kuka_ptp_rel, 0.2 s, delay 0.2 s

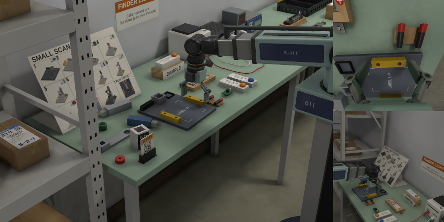R joints 80 81 52 45 0 -81 97, 147 -543 33, 0 0 -100, -5 100 0, 94. Torso joints 654. Base. Camera 1519 478 926, -66 -57 -49, -64 76 -1

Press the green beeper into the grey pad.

PTP_REL {A1 -3.42, A2 0.58, A3 12.3, A4 12.4, A5 -0.01, A6 -0.53, A7 3.94}
GRIP(80.9)
